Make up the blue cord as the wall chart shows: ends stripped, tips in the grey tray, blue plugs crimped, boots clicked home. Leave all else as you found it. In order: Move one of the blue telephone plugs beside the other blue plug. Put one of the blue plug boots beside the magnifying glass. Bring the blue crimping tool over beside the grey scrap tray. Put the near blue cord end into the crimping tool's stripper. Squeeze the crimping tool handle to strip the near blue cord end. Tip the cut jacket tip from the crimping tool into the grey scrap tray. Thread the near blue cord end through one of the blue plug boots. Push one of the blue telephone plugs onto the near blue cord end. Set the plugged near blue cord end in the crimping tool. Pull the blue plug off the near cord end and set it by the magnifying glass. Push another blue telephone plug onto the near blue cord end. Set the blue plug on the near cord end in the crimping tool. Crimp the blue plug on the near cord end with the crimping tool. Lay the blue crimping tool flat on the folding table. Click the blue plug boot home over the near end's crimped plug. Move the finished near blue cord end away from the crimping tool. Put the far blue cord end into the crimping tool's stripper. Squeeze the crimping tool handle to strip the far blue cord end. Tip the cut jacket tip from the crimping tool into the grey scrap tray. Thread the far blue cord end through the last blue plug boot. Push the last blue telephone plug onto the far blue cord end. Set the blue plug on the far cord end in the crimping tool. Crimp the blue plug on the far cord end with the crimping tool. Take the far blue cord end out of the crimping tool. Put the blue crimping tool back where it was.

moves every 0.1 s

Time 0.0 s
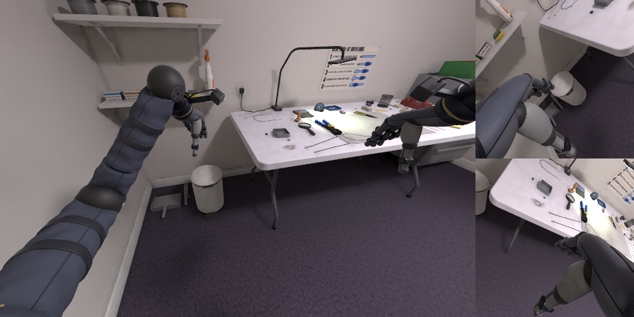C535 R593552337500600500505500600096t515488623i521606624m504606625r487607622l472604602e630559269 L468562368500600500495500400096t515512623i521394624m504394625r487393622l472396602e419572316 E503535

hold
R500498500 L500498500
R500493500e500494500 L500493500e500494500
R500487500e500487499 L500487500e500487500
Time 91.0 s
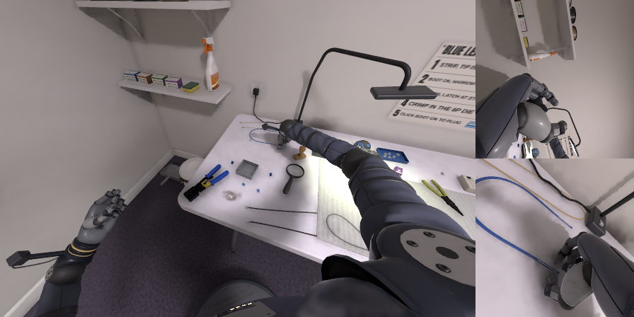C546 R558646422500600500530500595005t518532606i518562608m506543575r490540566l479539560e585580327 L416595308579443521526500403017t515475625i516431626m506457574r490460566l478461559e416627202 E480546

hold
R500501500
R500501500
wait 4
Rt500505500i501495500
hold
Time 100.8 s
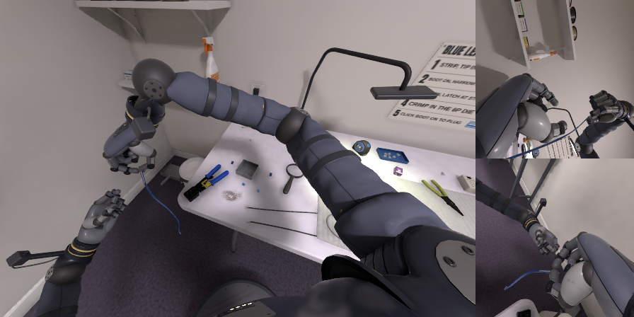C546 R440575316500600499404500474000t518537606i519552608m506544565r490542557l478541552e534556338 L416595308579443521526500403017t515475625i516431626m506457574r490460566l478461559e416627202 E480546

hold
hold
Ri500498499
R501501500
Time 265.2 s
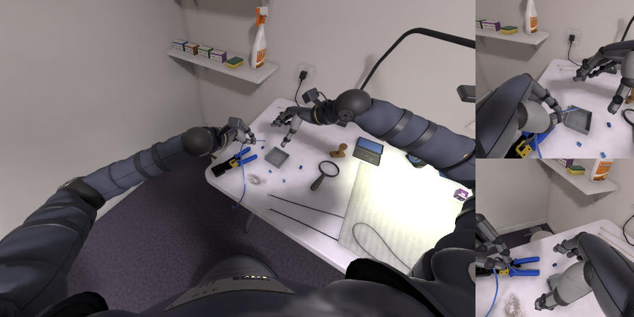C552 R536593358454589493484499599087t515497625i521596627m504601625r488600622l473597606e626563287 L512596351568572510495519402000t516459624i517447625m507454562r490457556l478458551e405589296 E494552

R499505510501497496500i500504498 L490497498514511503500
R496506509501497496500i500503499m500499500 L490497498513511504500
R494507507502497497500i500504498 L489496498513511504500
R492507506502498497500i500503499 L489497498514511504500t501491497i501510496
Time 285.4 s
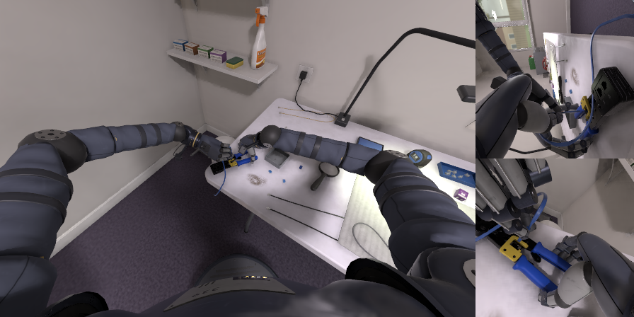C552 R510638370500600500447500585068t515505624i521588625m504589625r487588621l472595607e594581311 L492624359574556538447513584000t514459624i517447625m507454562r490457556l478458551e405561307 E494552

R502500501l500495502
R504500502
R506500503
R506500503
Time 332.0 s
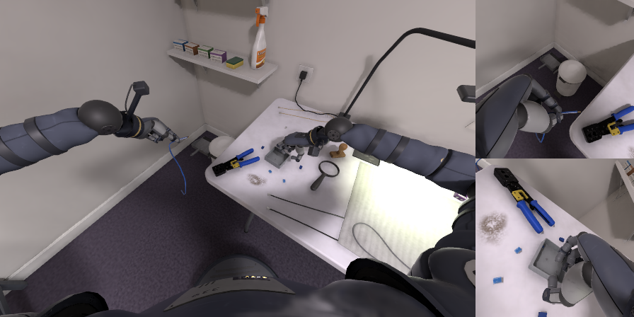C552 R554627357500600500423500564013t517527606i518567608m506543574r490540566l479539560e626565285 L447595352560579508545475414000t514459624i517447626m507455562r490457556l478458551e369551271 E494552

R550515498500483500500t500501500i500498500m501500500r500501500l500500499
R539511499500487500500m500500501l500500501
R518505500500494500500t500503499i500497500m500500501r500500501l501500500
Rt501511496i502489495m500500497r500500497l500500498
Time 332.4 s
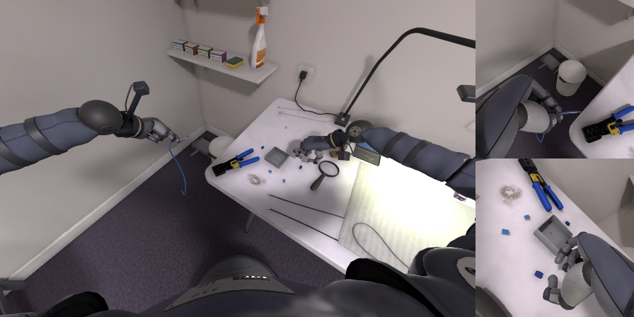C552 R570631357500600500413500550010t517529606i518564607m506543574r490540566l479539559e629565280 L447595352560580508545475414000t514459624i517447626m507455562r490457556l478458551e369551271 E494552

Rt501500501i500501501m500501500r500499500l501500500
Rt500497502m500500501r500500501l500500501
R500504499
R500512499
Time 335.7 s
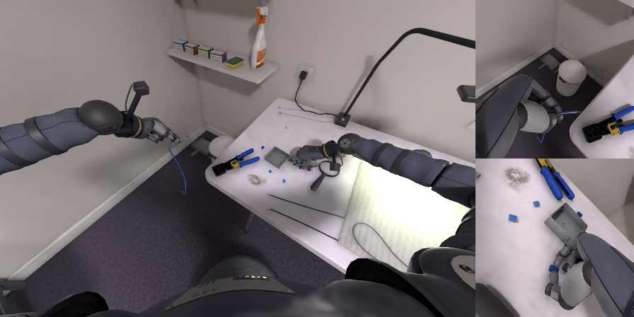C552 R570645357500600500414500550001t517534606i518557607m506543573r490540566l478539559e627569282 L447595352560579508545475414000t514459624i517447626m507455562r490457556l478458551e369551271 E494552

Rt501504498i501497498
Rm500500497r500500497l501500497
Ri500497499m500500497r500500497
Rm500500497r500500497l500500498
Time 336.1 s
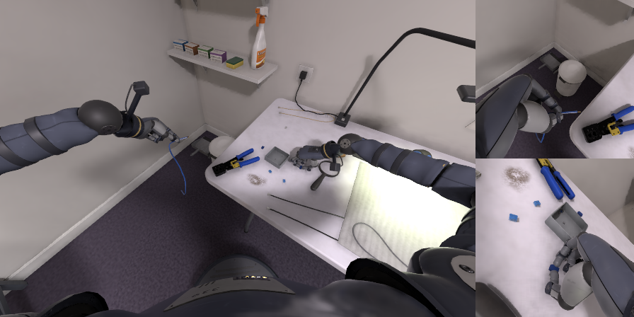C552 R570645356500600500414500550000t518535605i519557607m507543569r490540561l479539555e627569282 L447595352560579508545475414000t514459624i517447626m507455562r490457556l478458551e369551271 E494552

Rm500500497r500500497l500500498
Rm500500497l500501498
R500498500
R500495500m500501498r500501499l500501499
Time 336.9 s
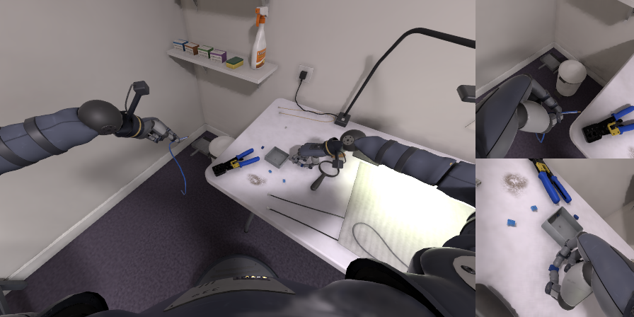C552 R570640356500600500414500550001t518535606i519557608m507544565r490541558l478541553e628567281 L447595352560579508545475414000t514459624i517447626m507455562r490457556l478458551e369551271 E494552

R500488500
hold
hold
hold
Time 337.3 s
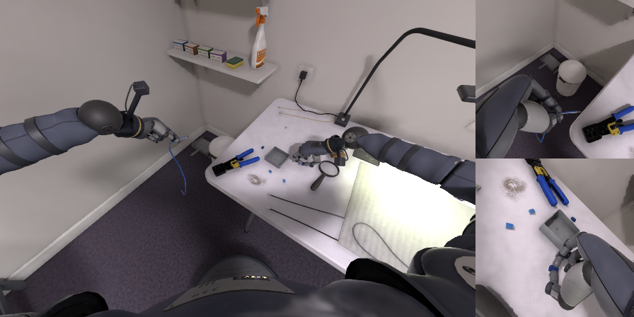C552 R570637356500600500414500550001t518535606i519557608m507544565r490542558l478541553e628566280 L447595352560579508545475414000t514459624i517447626m507455562r490457556l478458551e369551271 E494552

Rt500505498i500495497m500500499r500501499l500501499
Ri501494497
Rt500506498m500501498r500501498
Rl500500499
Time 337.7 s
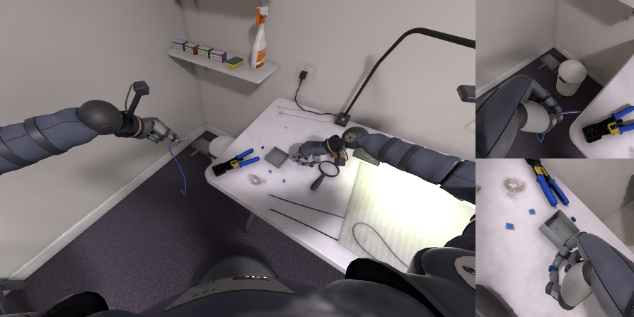C552 R570637356500600500414500550001t517535606i519557608m507545563r490543557l478542552e628566280 L447595352560579508545475414000t514459624i517447626m507455562r490457556l478458551e369551271 E494552

hold
hold
R499486500504504502500i501493496 L510498489497500499500
R499473500508507505500 L520496479495499498500
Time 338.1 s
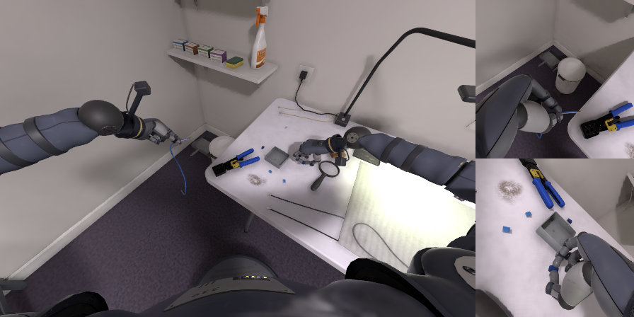C552 R570633356498600504416496554001t517535606i519557608m507545563r490543556l478542551e629565279 L450595348561579506545471415000t514459624i517447626m507455562r490457556l478458551e370551271 E494552

R499467500509508506500 L524494475494499497500
R497469501509509507500 L525494476494500497500
R495470503509509507500 L526495479494500497500
R493471505508508506500 L527496481494499497500
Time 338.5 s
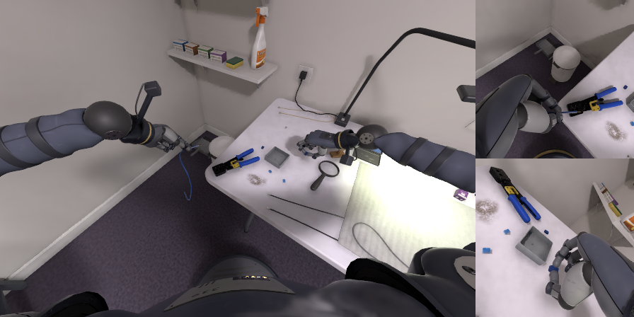C552 R568620358490598518424480562001t517535606i519556608m507545563r490543556l478542551e633560271 L461592339565576500545462419000t514459624i517447626m507455562r490457556l478458551e371550275 E494552

R490472506508508506500 L528496482494499497500
R488473506509508506500 L530496484493500497500e514494520
R486474507509509506500 L532496488493500497500e518492524
R484476508509509506500 L533497492494500497500
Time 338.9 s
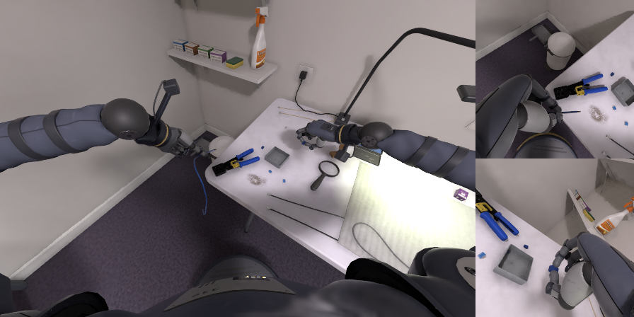C552 R562608362484593532435466568001t517535606i519556608m507545563r490543556l478542551e634557269 L474590332568573493543453423000t514459624i517447626m507455562r490457556l478458551e377547284 E494552

R481479509509508506500 L534497497494500497500
R479481509509508507500 L534498502494500497500
R476483509509508507500 L533500507494500497500
R475485508509509506500e493515513 L532501513494499497500
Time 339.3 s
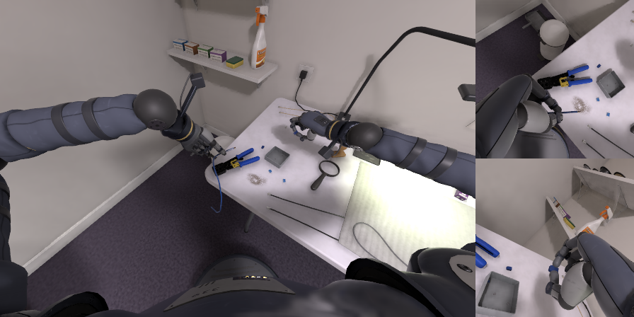C552 R552599366480586546447451569001t517535606i519556608m507545563r490543556l478542551e633561271 L489589334571569487541444428000t514459624i517447626m507455562r490457556l478458551e387547295 E494552

R473488507509509506500 L530502518494499497500
R471490506509509506500 L527503521494499497500
R470494504509509506500 L524504524494500497500
R469496501510508506500 L522505526494500497500
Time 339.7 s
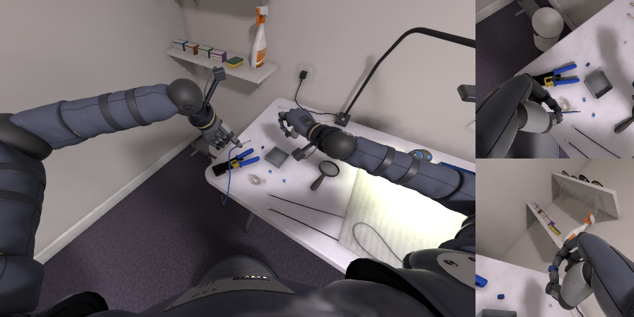C552 R539595368480578560462438568001t517535606i519556608m507545563r490543556l478542551e628572278 L501591343574565481539436434000t514459624i517447626m507455562r490457556l478458551e399549304 E494552

R469498497510508506500 L520506528494499497500
R470499493509508506500t502506498 L518506529494499497500
R473501492505505504500 L515507530494499497500
R478501493502502501500 L513507529495499498500e524504510
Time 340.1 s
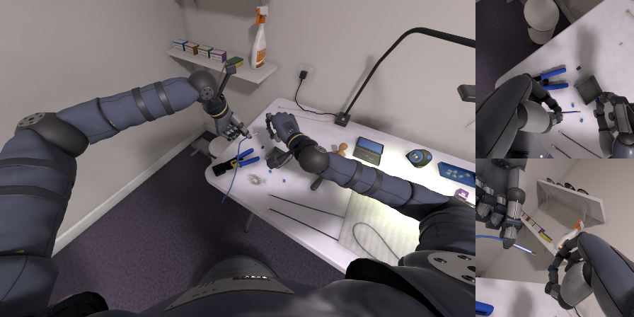C552 R527595366480570569473429565001t518535607i519556608m507545563r490543556l478542551e618588283 L509594356577559476537428441000t514459624i517447626m507455562r490457556l478458551e411553310 E494552

R487501496 L508504518
hold
hold
L499500499
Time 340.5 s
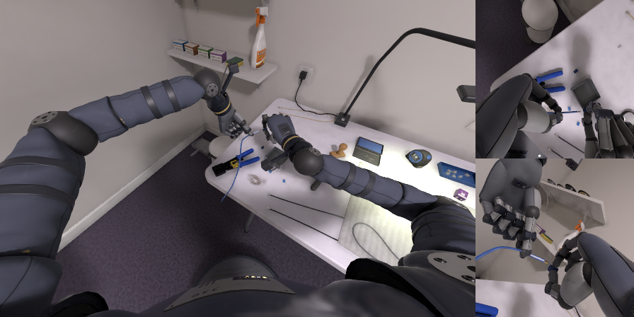C552 R525596365481570569472428564001t519535607i519556608m507545563r490543556l478542551e615591285 L510595359577559475537427442000t514459624i517447626m507455562r490457556l478458551e415554312 E494552

hold
hold
hold
R500500500 L500499499
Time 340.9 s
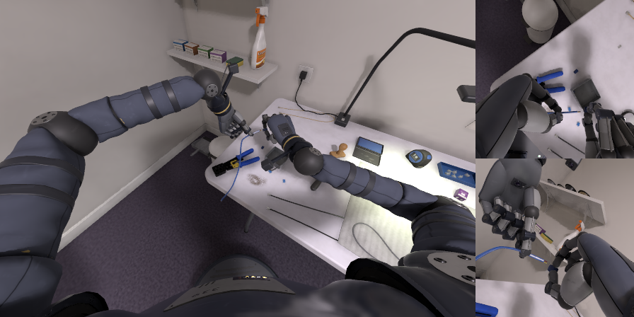C552 R525596365481570569472429564001t519535607i519556608m507545563r490543556l478542551e615591285 L510595359577559475537427442000t514459624i517447626m507454562r490457556l478458551e414554312 E494552

hold
hold
hold
hold
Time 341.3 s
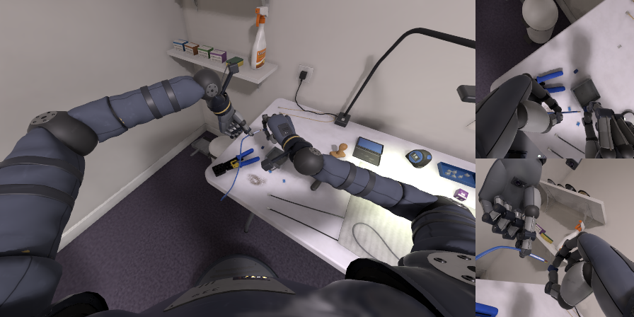C552 R525596365481570569472429564001t519535607i519556608m507545563r490543556l478542551e615591285 L510595359577559476537427442000t514459624i517447626m507455562r490457556l478458551e414554312 E494552

hold
hold
hold
hold
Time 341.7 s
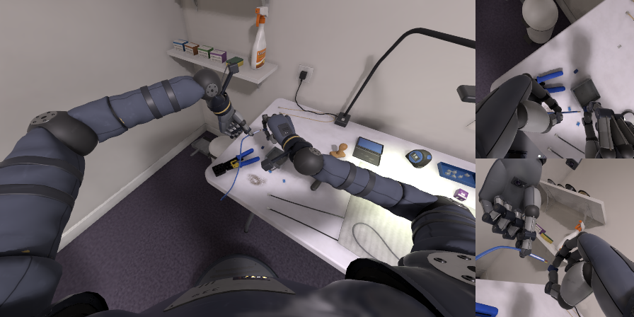C552 R525596365481570569472429564001t519535607i519556608m507545563r490543556l478542551e615591285 L510595359577559476537427442000t514459624i517447626m507455562r490457556l478458551e414553312 E494552

hold
hold
hold
hold
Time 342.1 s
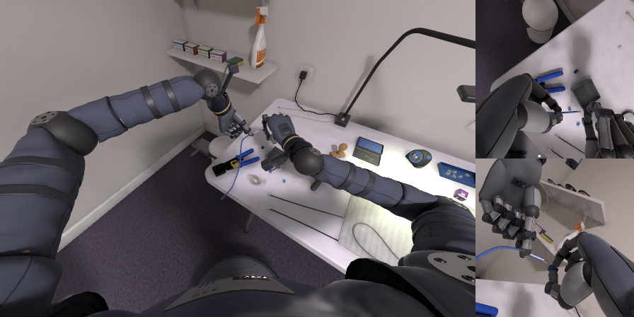C552 R525596365481570569472429564001t519535607i519556608m507545563r490543556l478542551e615591285 L510595359577559476537427442000t514459624i517447626m507455562r490457556l478458551e414553312 E494552

hold
hold
R499499499501499498500
R498497499503498495500
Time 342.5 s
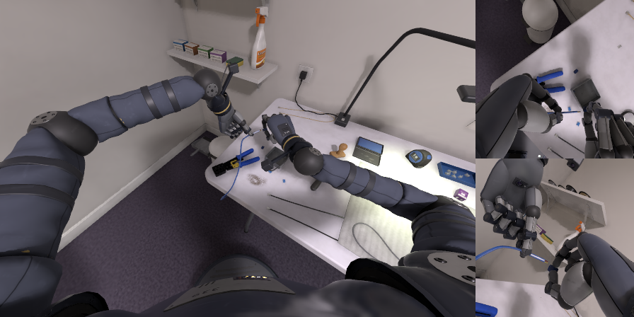C552 R525595365482569570470428563001t519535607i519556608m507545563r490543556l478542551e615591285 L510595359577559476537427442000t514459624i517447626m507455562r490457556l478458551e414553312 E494552

R497497498504497494500
R497497498503497494500
R497497498503497494500
R498497499503497495500
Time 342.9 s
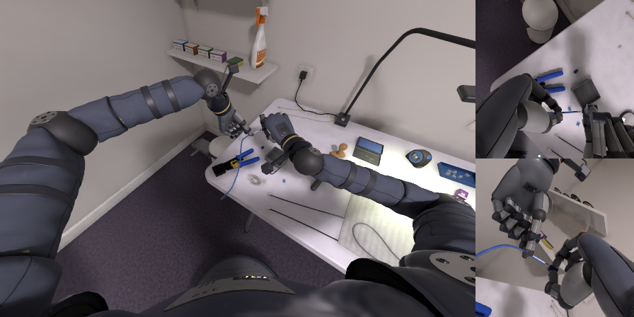C552 R524594365485567573461428558001t519535607i519556608m507545563r490543556l478542551e616589286 L510595359577559476537427442000t514459624i517447626m507455562r490457556l478458551e414553312 E494552

R499498499
hold
hold
hold
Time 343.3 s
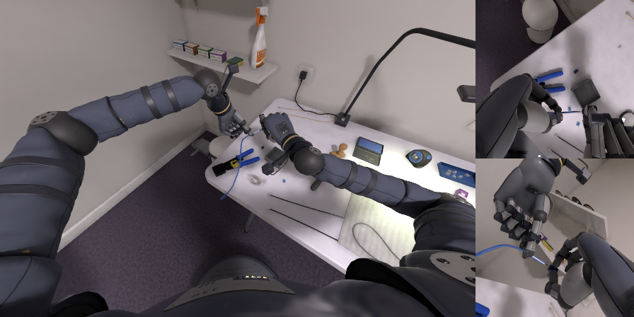C552 R524594365485567573460428557001t519535607i519556608m507545563r490543556l478542551e616589286 L510595359577559476537427442000t514459624i517447626m507454562r490457556l478458551e414553312 E494552

R498500500
R497500499500500499500
R497501499
R497501498
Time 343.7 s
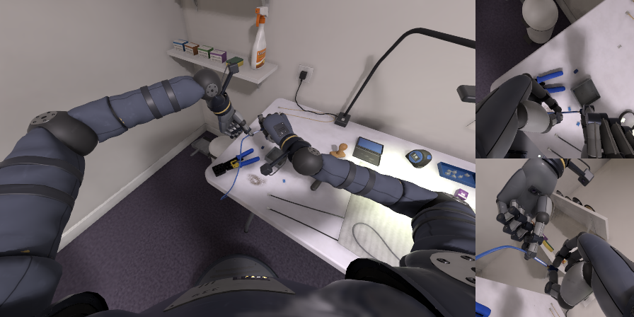C552 R523594364485567573459429557001t519535607i519556608m507545563r490543556l478542551e615589286 L510595359577559476537427442000t514459624i517447626m507455562r490457556l478458551e414553312 E494552

R497501498
R497500499
R497500499
R497500499
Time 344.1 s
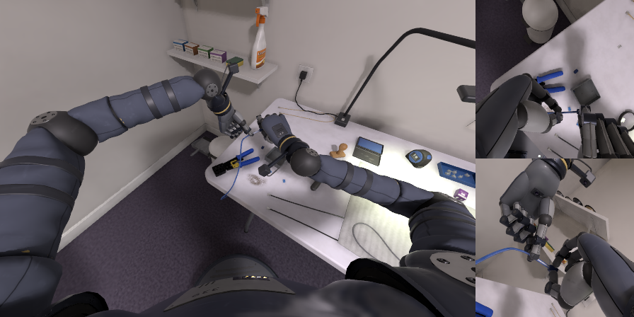C552 R521594364485567573459429557001t519535607i519556608m507545563r490543556l478542551e614590287 L510595359577559476537427442000t514459624i517447626m507455562r490457556l478458551e414553312 E494552

R496500498
R497501498
hold
R500500500
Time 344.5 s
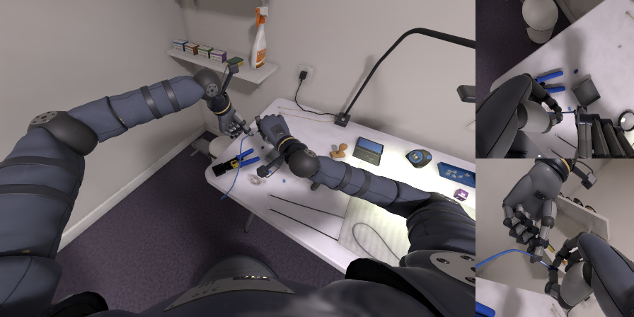C552 R520594363485567573459429557001t519535607i519556608m507545563r490543556l478542551e614591287 L510595359577559476537427442000t514459624i517447626m507455562r490457556l478458551e414553312 E494552

hold
hold
R497500499
R494501498e497501504
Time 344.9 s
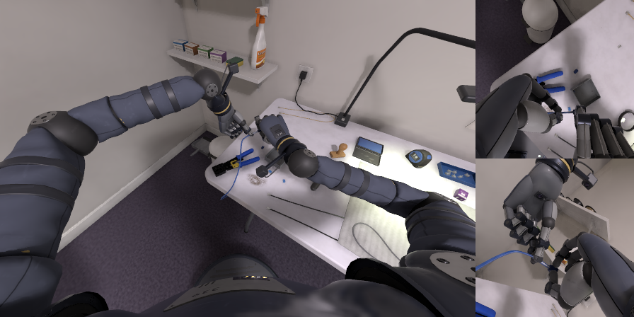C552 R520594363485567573459429557001t519535607i519556608m507545563r490543556l478542551e613591287 L510595359577559476537427442000t514459624i517447626m507455562r490457556l478458551e414553312 E494552

R494501497
R494501497
R494501497
R494501498
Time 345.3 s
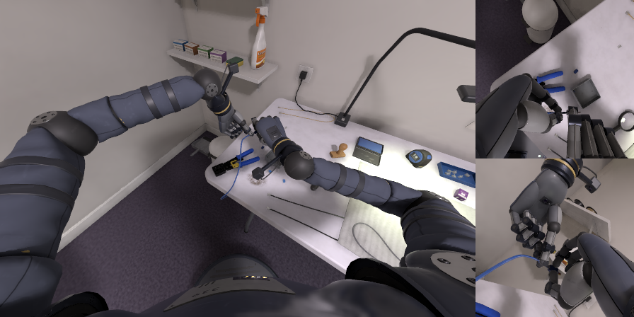C552 R517595362485567573459429557001t519535607i519556608m507545563r490543556l478542551e611593289 L510595359577559476537427442000t514459624i517447626m507455562r490457556l478458551e414553312 E494552

R495501498
R497501499
R498500499
R498500499
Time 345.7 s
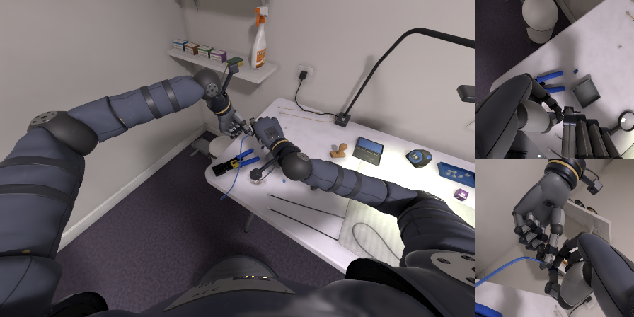C552 R516595361485567573459429557001t519535607i519556608m507545563r490543556l478542551e610594289 L510595359577559476537427442000t514459624i517447626m507455562r490457556l478458551e414553312 E494552

Rt500506497
hold
hold
Rt500503498i500497498
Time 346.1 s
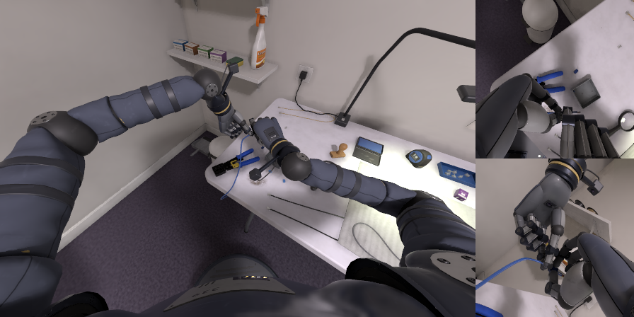C552 R515595361485567573459429557001t518535607i519556608m507545563r490543556l478542551e610594290 L510595359577559476537427442000t514459624i517447626m507455562r490457556l478458551e414553312 E494552

Rt501500500i500499500
Rt500498500i500502500
Rt500497501i500503500
Rt500496500i500504500
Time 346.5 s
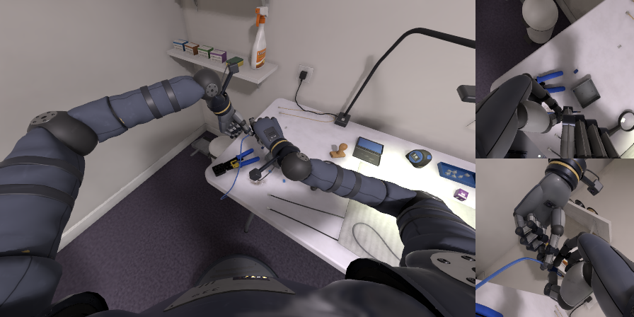C552 R515595361485567573459429557004t519532607i519559608m507545563r490543556l478542551e610594290 L510595359577559476537427442000t514459624i517447626m507455562r490457556l478458551e414553312 E494552

Rt500496500i500506500m500499503r500499502l500500501
Rt499498499i499505500m500499506r501497503l500500503
Rm500500506r500498506l501499504
Rm500500506r500499504l501498506
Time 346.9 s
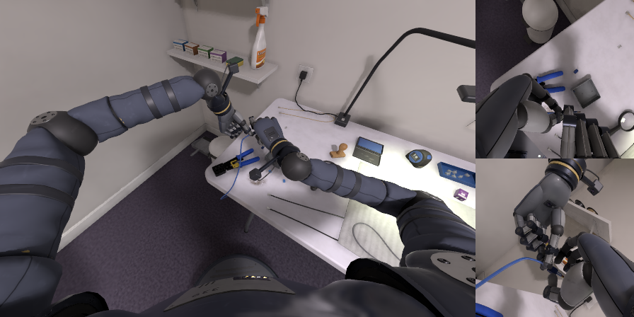C552 R515595361485567573459429557009t518530606i518564608m507545569r490540561l478541555e610594290 L510595359577559476537427442000t514459624i517447626m507454562r490457556l478458551e414553312 E494552

Rm500499505r500500503
Rm500499504r500500502l501499503
Rr500500502
Rr500500502l500500501
Rr500500502l500500501
Rr500500502
R500500499
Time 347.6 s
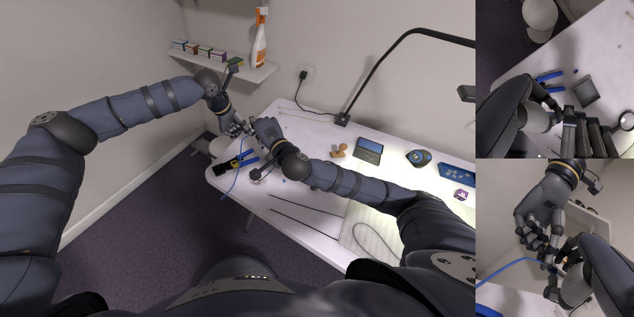C552 R515595361485567573459429557009t518530606i518564608m507543574r490540566l479539559e610594290 L510595359577559476537427442000t514459624i517447626m507455562r490457556l478458551e414553312 E494552

hold
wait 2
R500497497
R501495494
R501493492
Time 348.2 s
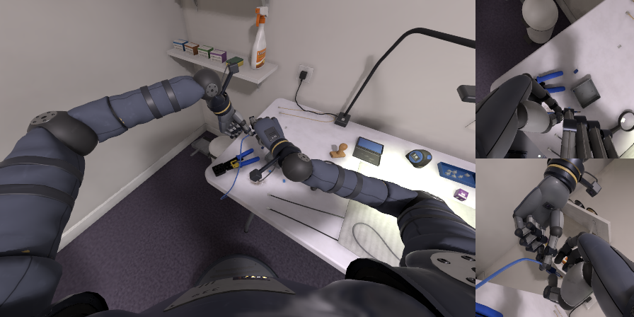C552 R516594360485567573459429557009t518530606i518564608m507543574r490540566l479539559e610594289 L510595359577559476537427442000t514459624i517447626m507455562r490457556l478458551e414553312 E494552

R503492492500499500500
R514492494496494497500
R525492496492489493500
R530497494490486491500
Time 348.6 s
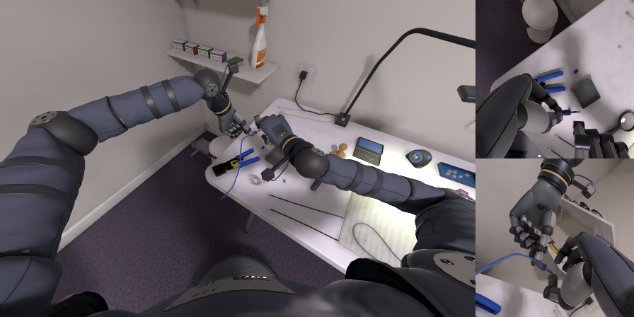C552 R521591357483572568451434557009t518530606i518564608m507543574r490540566l479539559e619584286 L510595359577559475537427442000t514459624i517447626m507454562r490457556l478458551e415553312 E494552

R530503490490486492500
R527509488490486492500
R524514487490486492500
R522517487490486492500
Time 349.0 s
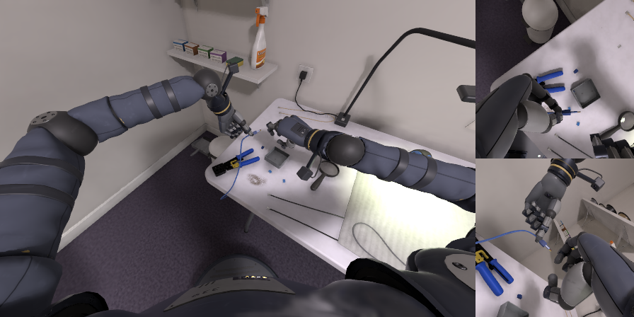C552 R533595352480583552431450553009t518530606i518564608m507543574r490540566l479539559e630565276 L510595359577559476537427442000t514459624i517447626m507455562r490457556l478458551e414553312 E494552

R520519488489486492500
R517521489489486492500
R515523489490486492500
R514525489490486492500
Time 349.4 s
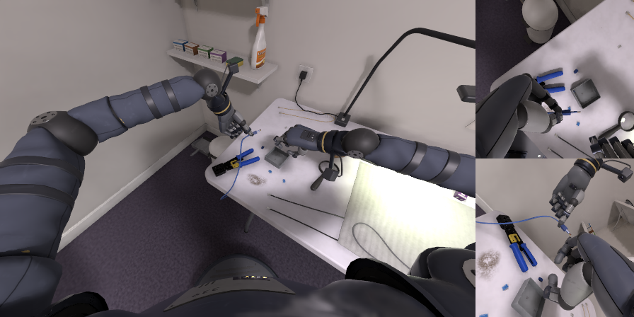C552 R541605346482592535416467544009t518530606i518564608m507543574r490540566l479539559e633558272 L510595359577559476537427442000t514459624i517447626m507455562r490457556l478458551e414553312 E494552

R512526489490485491500
R509527490490485491500
R507528492490485492500
R506529493490486492500
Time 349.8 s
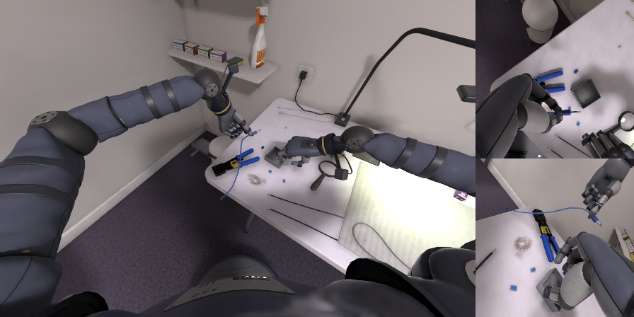C552 R546617341488598518405484528009t518530606i518564608m507543574r490540566l479539559e632560275 L510595359577559476537427442000t514459624i517447626m507455562r490457556l478458551e414553312 E494552

R505530495490486492500
R503531497490486491500
R501529499491487492500e485509526
R500517500494492495500e490505517
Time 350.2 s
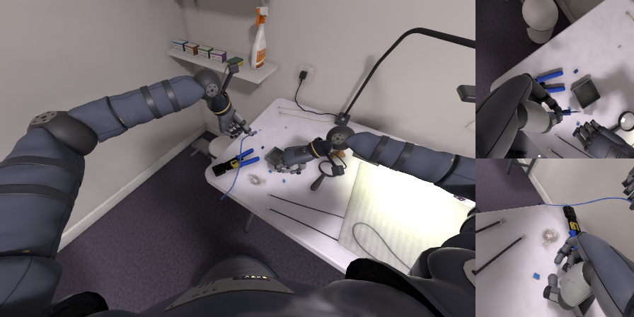C552 R548630339498600502400498508009t518530606i518564608m507543574r490540566l479539559e627565284 L510595359577559476537427442000t514459624i517447626m507455562r490457556l478458551e414553312 E494552

R500505500
hold
hold
hold
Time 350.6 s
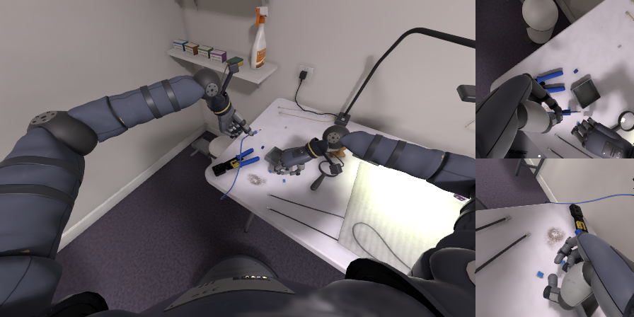C552 R548631339500600500400500506009t518530606i518564608m507543574r490540566l479539559e626565286 L510594359577559476537427442000t514459624i517447626m507455562r490457556l478458551e414553312 E494552

R500508500
R500517499
R499520498500501500500
R499519499
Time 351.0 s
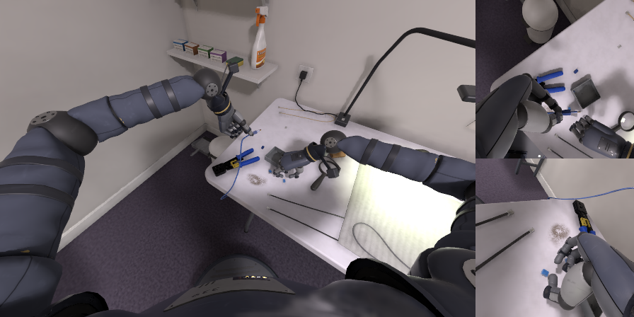C552 R548637339500600500400500507009t518530606i518564608m507543574r490540566l479539559e625567286 L510594359577559476537427442000t514459624i517447626m507455562r490457556l478458551e414553312 E494552

R499515499
R500511500
R500509500
R500508499
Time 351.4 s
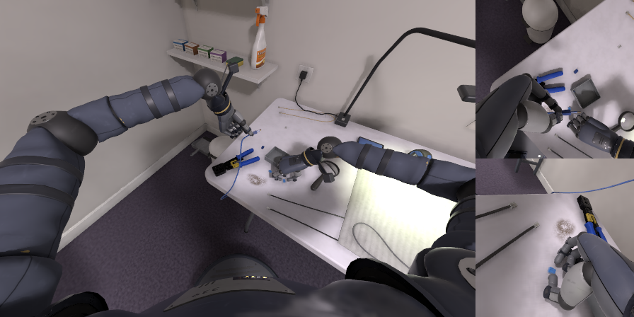C552 R548643339500600500400500507009t518530606i518564608m507543574r490540566l479539559e624570287 L510594359577559476537427442000t514459624i517447626m507455562r490457556l478458551e414553312 E494552

hold
R500501500
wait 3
R500500500
R500501500
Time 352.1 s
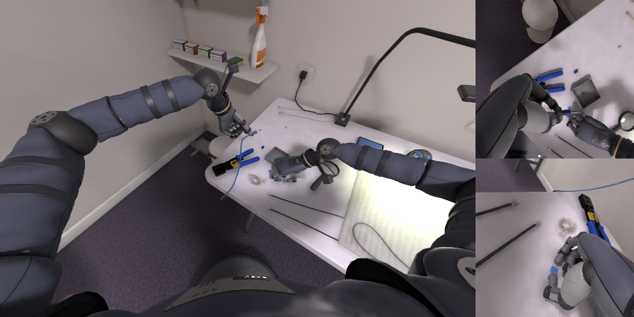C552 R548644339500600500400500507009t518530606i518564608m507543574r490540566l479539559e624570287 L510594359577559476537427442000t514459624i517447626m507455562r490457556l478458551e414553312 E494552

R500502500
hold
R500502500
hold
Ri499501500
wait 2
Rt500505500i500496501
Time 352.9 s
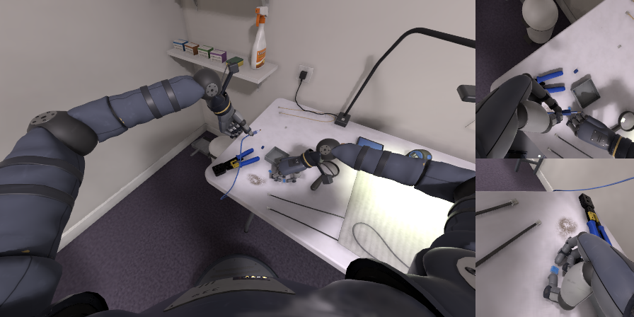C552 R548645339500600500400500507009t518530606i518564607m507544574r490540566l479539559e624570287 L510594359577559476537427442000t514459624i517447626m507455562r490457556l478458551e414553312 E494552

hold
hold
Ri501496500
Rt500501500i501495500
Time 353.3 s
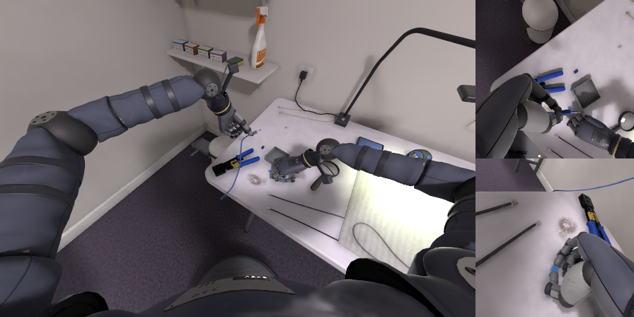C552 R548644339500600500400500507002t518535606i518560607m507543574r490540566l479539559e624570287 L510594359577559476537427442000t514459624i517447626m507455562r490457556l478458551e414553312 E494552

Rt500502500
Rt500501500i500501500
R501502499t500500499i500499499
Rt500502498i500497499m500500497r500500497l500500497
